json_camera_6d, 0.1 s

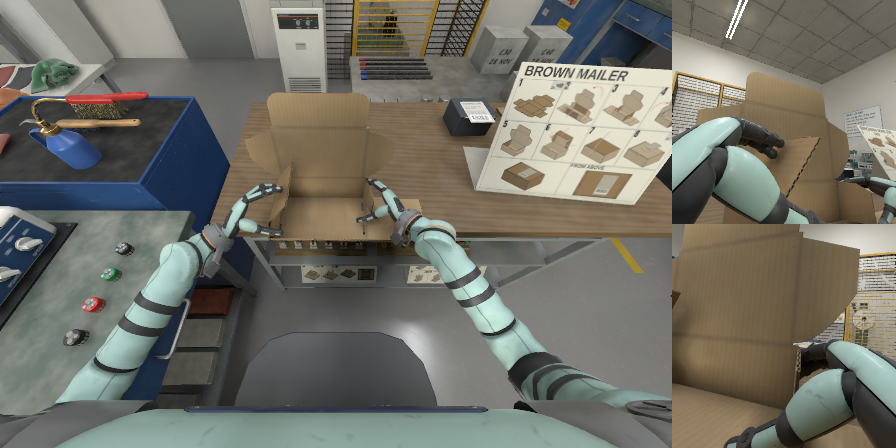R 71 -55 589, -77 3 64, 2 -100 8, 81, tips 25 -6 104, 15 100 98, 3 88 105. L -125 -27 486, 93 -3 37, -3 99 15, 81, tips 16 6 104, 18 -89 104, 3 -86 105. Base. Head 0 50. Camera 1354, 0 -54 -84
{"right": {"position": [0.071, -0.055, 0.589], "rotation": [-0.637, -0.076, -0.767, 0.023, -0.997, 0.080], "gripper": 0.081, "thumb": [0.025, -0.006, 0.104], "index": [0.015, 0.100, 0.098], "middle": [0.003, 0.088, 0.105]}, "left": {"position": [-0.125, -0.027, 0.486], "rotation": [0.374, 0.152, -0.915, -0.034, 0.988, 0.151], "gripper": 0.081, "thumb": [0.016, 0.006, 0.104], "index": [0.018, -0.089, 0.104], "middle": [0.003, -0.086, 0.105]}, "base": [0.000, 0.000, 0.000], "head": [0.000, 0.880]}

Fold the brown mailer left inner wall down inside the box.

{"right": {"position": [0.070, -0.053, 0.593], "rotation": [-0.644, -0.058, -0.763, 0.013, -0.998, 0.065], "gripper": 0.081, "thumb": [0.012, -0.008, 0.104], "index": [0.017, 0.097, 0.099], "middle": [0.003, 0.089, 0.105]}, "left": {"position": [-0.125, -0.027, 0.488], "rotation": [0.374, 0.151, -0.915, -0.035, 0.988, 0.149], "gripper": 0.081, "thumb": [0.012, 0.021, 0.098], "index": [0.018, -0.096, 0.101], "middle": [0.004, -0.099, 0.101]}, "base": [0.000, 0.000, 0.000], "head": [0.000, 0.880]}
